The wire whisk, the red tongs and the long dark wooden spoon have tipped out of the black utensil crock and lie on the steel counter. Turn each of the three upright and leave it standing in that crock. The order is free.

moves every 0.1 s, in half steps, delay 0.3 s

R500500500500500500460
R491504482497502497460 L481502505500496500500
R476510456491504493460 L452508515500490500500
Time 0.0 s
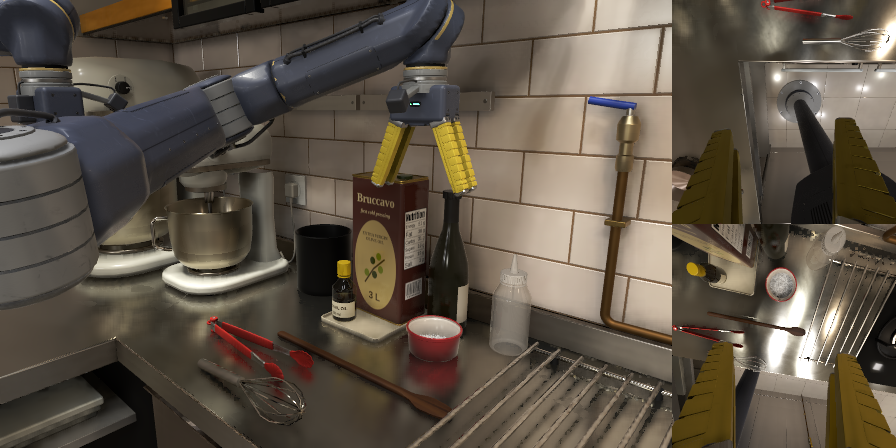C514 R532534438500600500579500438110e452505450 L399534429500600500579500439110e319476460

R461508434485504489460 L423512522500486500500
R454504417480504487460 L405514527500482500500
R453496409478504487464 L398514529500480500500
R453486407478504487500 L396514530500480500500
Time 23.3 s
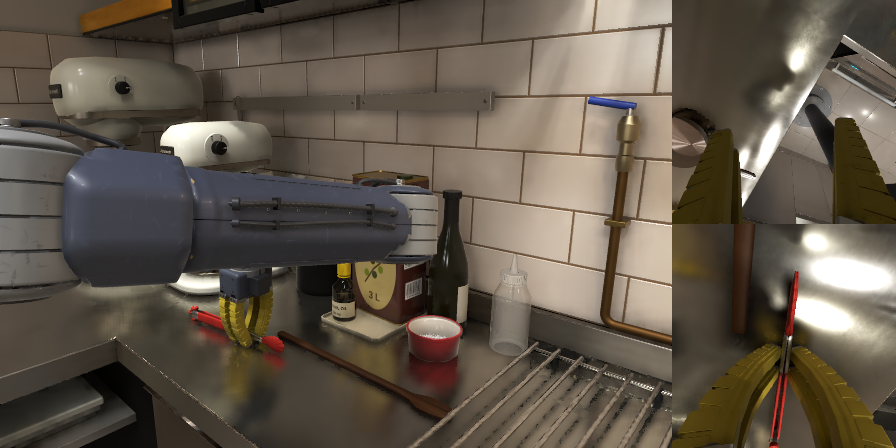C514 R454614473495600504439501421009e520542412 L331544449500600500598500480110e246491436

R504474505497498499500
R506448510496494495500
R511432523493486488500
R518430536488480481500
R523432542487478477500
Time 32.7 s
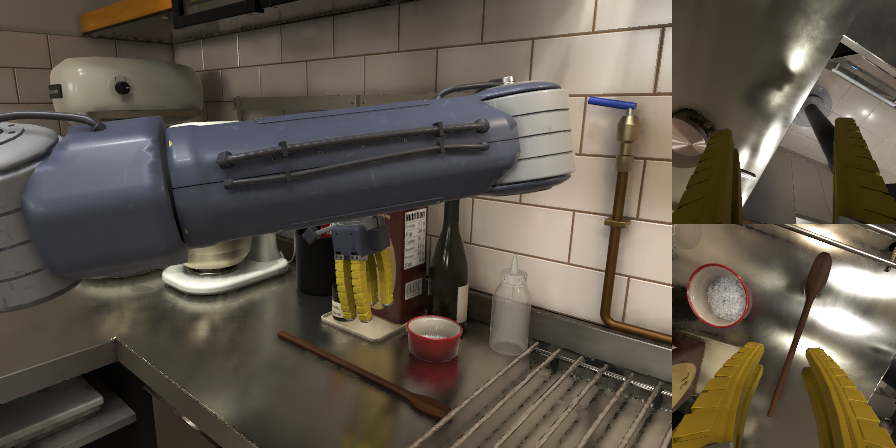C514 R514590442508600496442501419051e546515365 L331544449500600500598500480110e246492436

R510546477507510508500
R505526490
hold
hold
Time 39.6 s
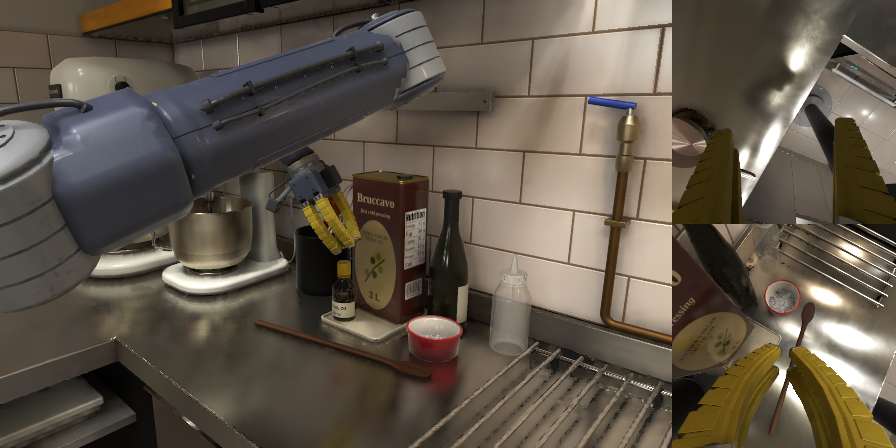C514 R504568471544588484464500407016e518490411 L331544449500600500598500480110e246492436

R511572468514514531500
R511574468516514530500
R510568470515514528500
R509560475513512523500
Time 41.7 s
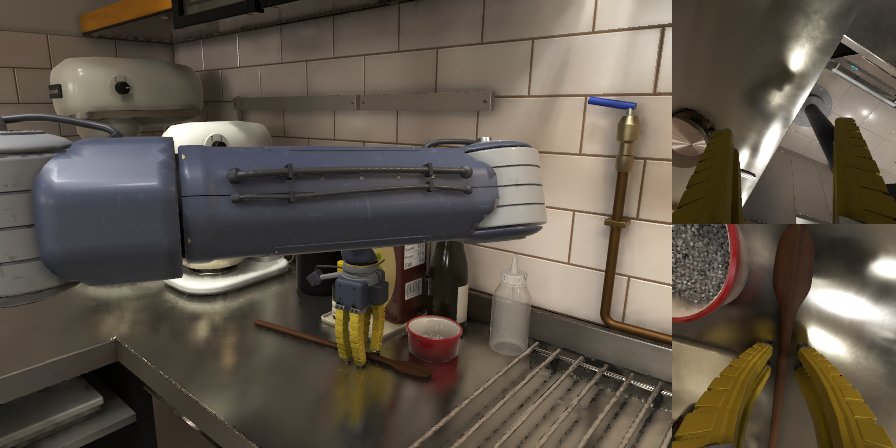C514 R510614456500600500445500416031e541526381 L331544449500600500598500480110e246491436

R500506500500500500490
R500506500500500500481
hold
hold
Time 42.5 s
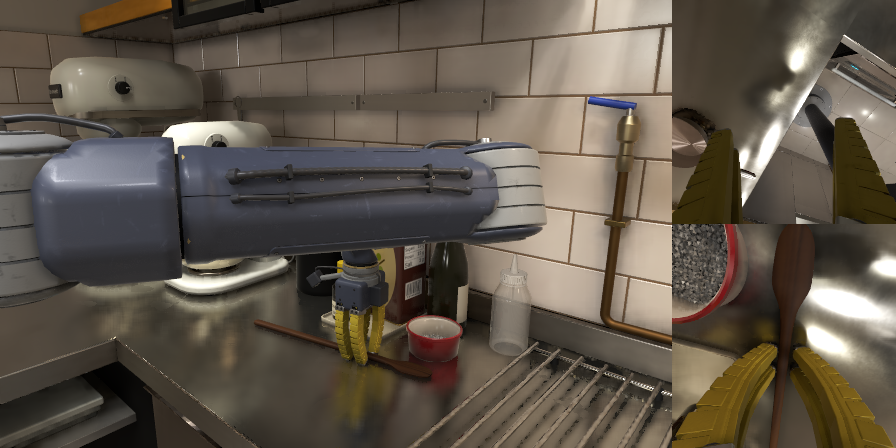C514 R510614456500600500445500416013e541526381 L331544448500600500598500480110e246491436

R500500500
hold
hold
hold
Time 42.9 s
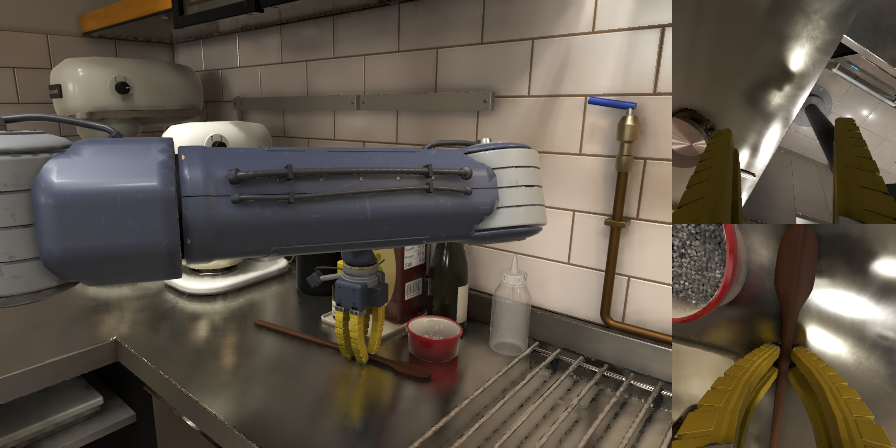C514 R510614456500600500445500416012e541526381 L331544448500600500598500480110e246491436

hold
R500498500
R498480501
R497456503499498498500
R490434508496496495500
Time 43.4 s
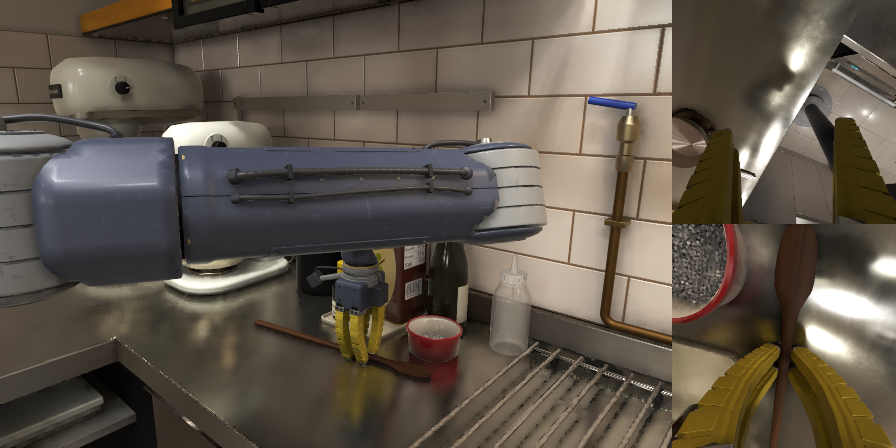C514 R509614456500600500445500416012e541526381 L331544449500600500598500480110e246491436

R482420515494494491500
R473410525492490486500
R466406533488486481500
R464406540484482476500
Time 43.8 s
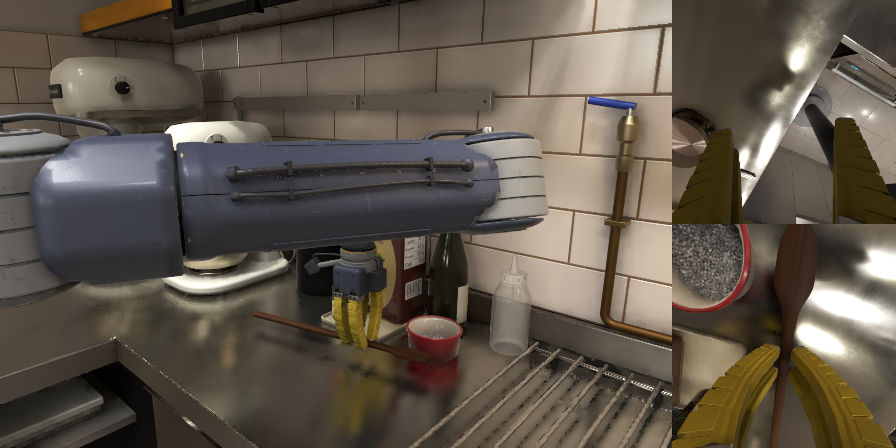C514 R508603458503600498447500415012e540520383 L331544449500600500598500480110e246491436

R466406545485480474500
R473404547487480473500
R482404548487480473500
R488404552489480472500
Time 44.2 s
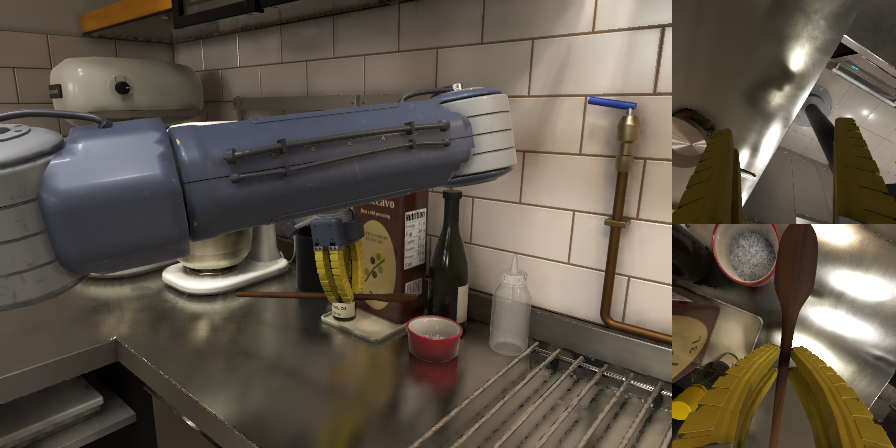C514 R502586464516598492455500411012e534510394 L331544449500600500598500480110e246491436

R494404556491480471500
R496406562492478473500
R496412566494474474500
R494422571495470476500
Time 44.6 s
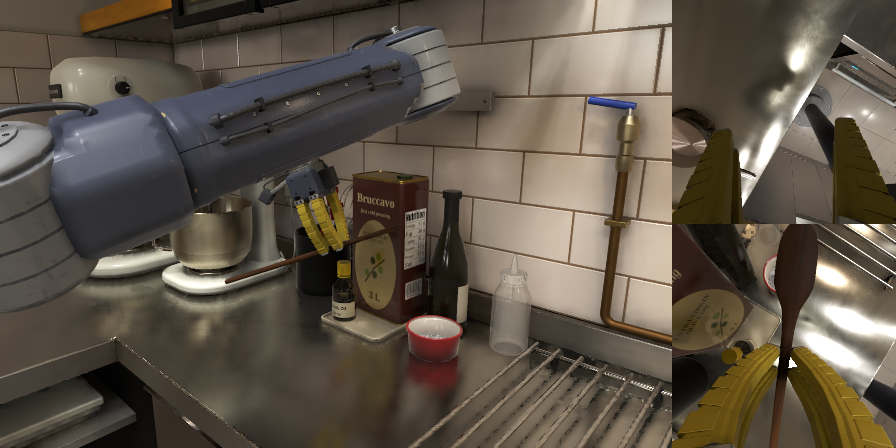C514 R498565474536592488469500405012e520492409 L331544449500600500598500480110e246491436

R491432575498468477500
R488442580500468478500
R489446582500468478500
R491448585502468478500
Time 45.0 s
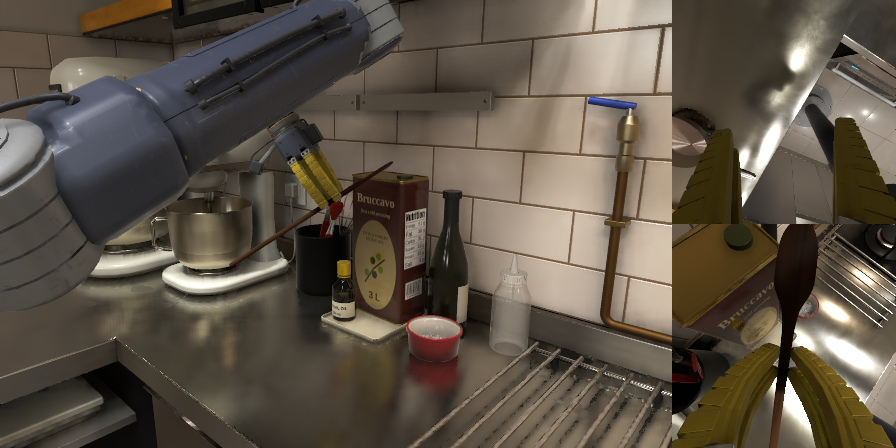C514 R497546488555583492488499401012e503477418 L331544449500600500598500480110e246491436

R491448587505470474500
R496446589507472474500
R497444591506474472500
R499442591508476471500
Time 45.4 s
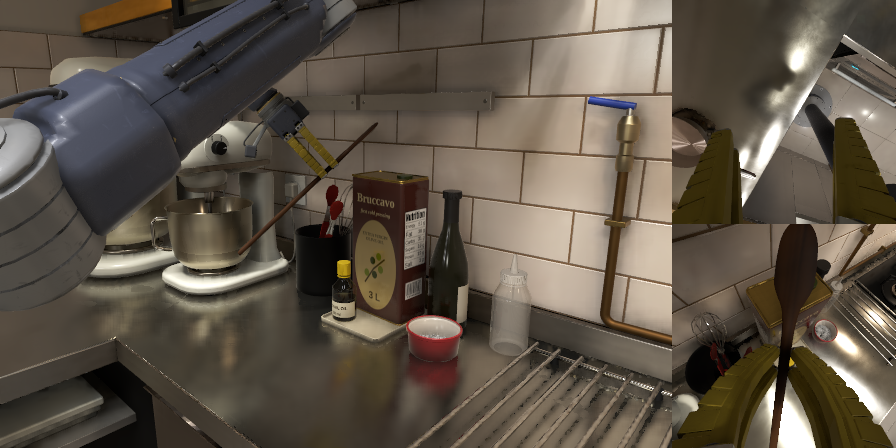C514 R495532509569572509514498401012e486471427 L331544449500600500598500480110e246491436

R499444591512476470500
R498446589512476470500e463524527
R496450589512476471500e465530527
R494456588514476471500
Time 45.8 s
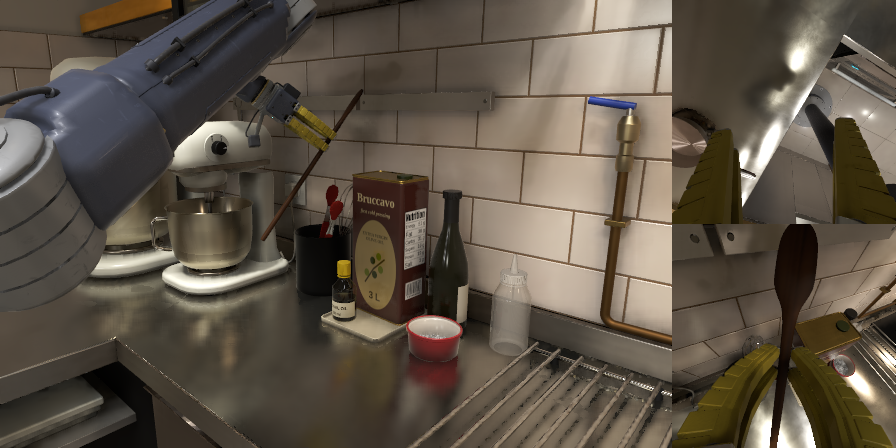C514 R494521526578558523529498404012e476471432 L331544449500600500598500480110e246491436

R492462585516476470500
R498474572516476474500
R507484557515476477500
R517494538515480479500
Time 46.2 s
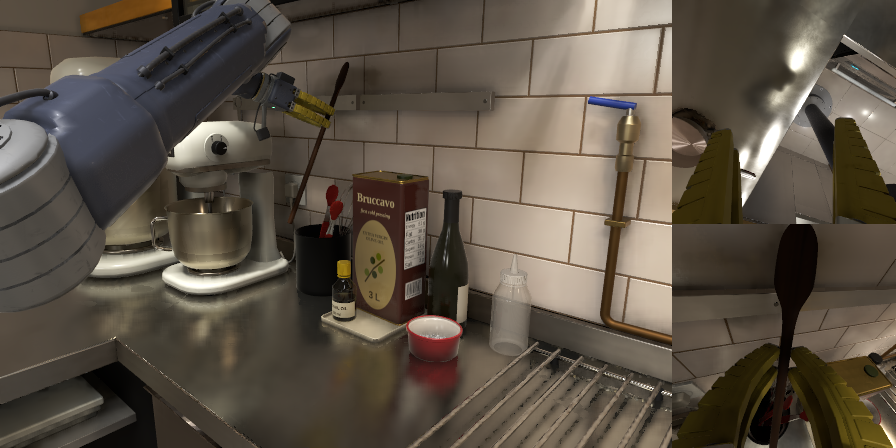C514 R493509545583538541545498411012e467477438 L331544449500600500598500480110e246491436

R522506524514482482500
R526514511511484485500
R529514504508488488500
hold
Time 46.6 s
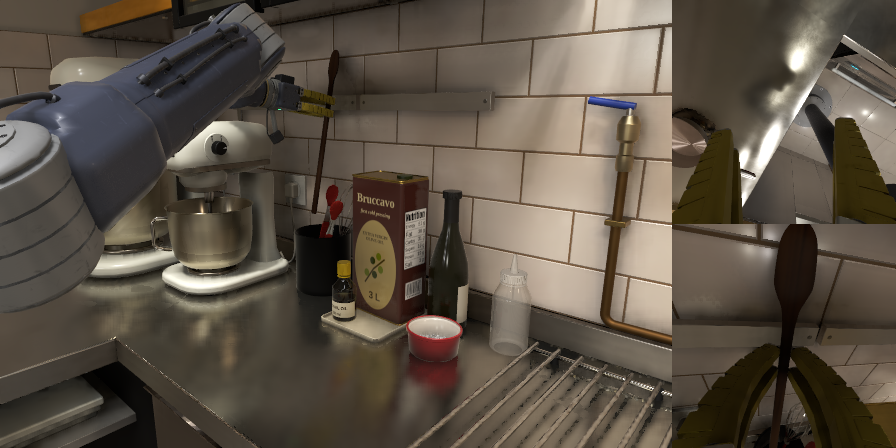C514 R495505558581518556558498418012e466483441 L331544449500600500598500480110e246491436

R504504500502496499500
hold
R502500499500500500500
R500504500
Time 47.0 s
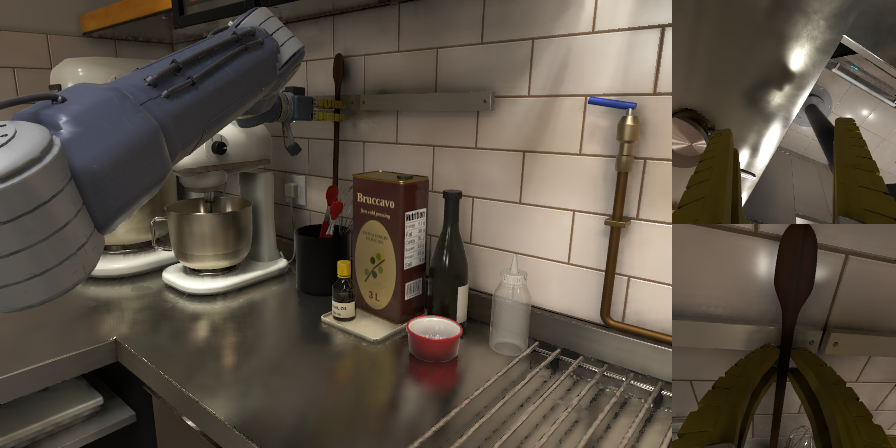C514 R499507559576507564564498423012e473484439 L331544449500600500598500480110e246491436

R500526500
R503552501
R503574503
R501584502
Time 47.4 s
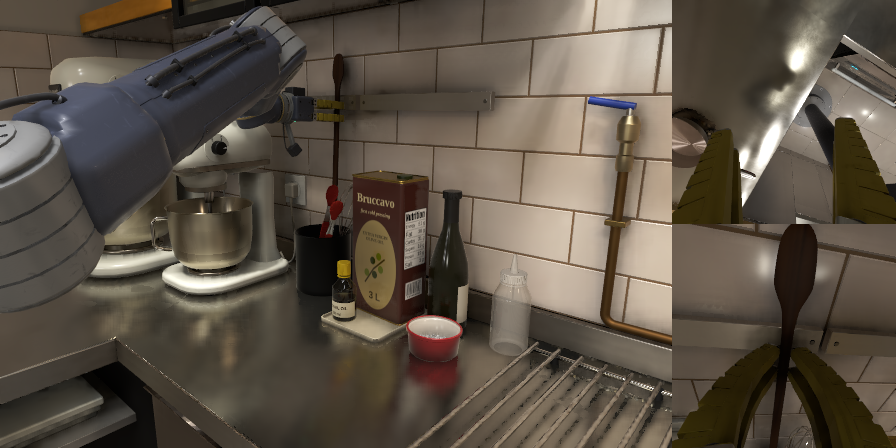C514 R499508559576507564565498424012e473485439 L331544449500600500598500480110e246491436

R500584500
R501580502
R501572502
R501562502500502500500
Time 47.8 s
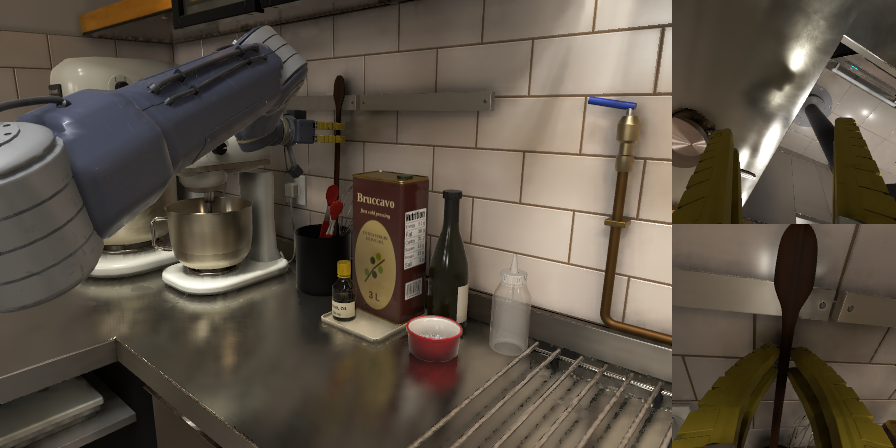C514 R500522559576507564565498424012e473491441 L331544449500600500598500480110e246491436

R503552501
R503544501
R500536500
R500526500
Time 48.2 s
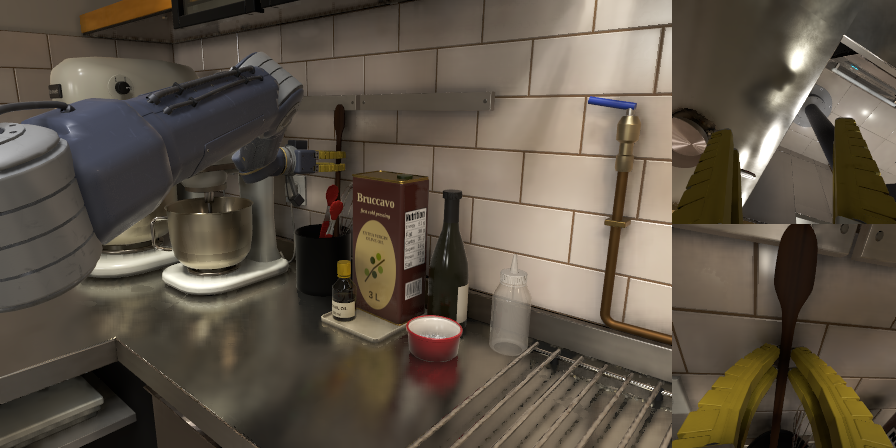C514 R500538560576507564564498423012e471500444 L331544449500600500598500480110e246491436

R500514500
hold
hold
R500500500500500500523
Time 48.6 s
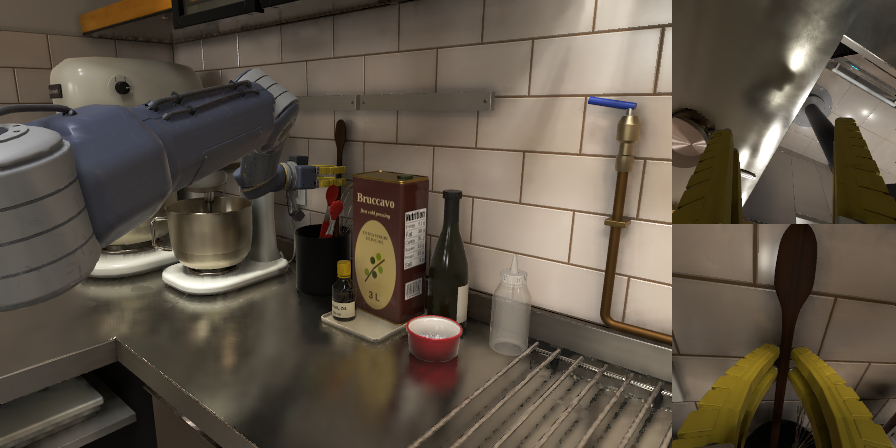C514 R500546560577507564564498423012e470505446 L331544449500600500598500480110e246491436

hold
hold
hold
hold
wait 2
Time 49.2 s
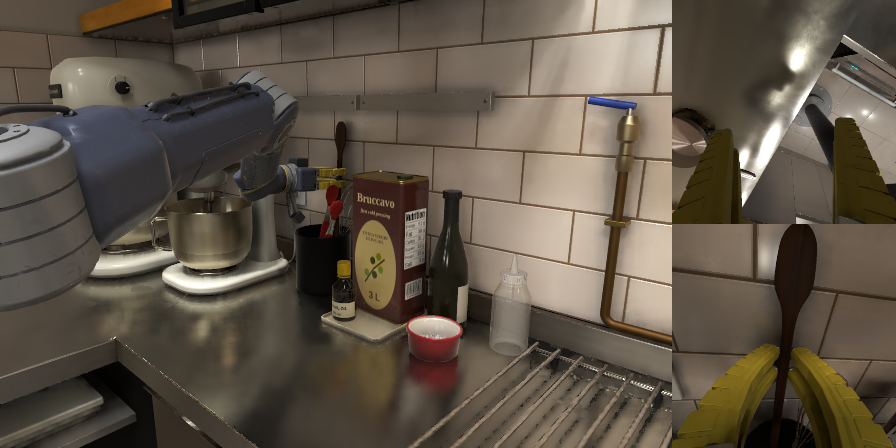C514 R500547560577507564564498423019e469505446 L331544449500600500598500480110e246491436

hold
R499498498
R487488490
R472476479498500501500
R455466468497500503500
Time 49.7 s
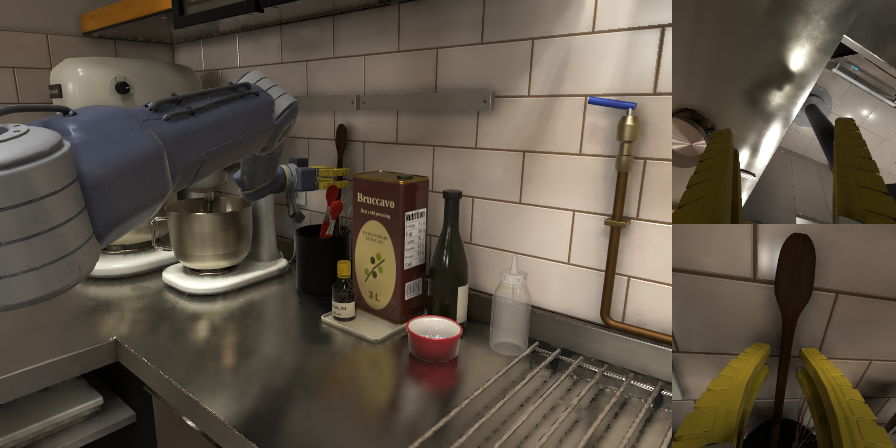C514 R500547560577507564564498423035e469505446 L331544449500600500598500480110e246491436

R449458462496500506500
R449456462496500506500
R454460464495502504500
R460468470497502503500
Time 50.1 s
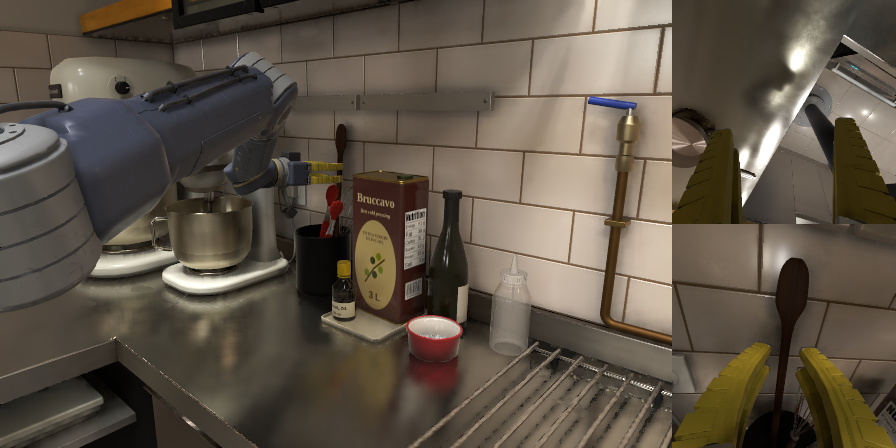C514 R495542556576508564564498423035e469497444 L331544449500600500598500480110e246491436

R468476478497502503500
R482486488
hold
hold
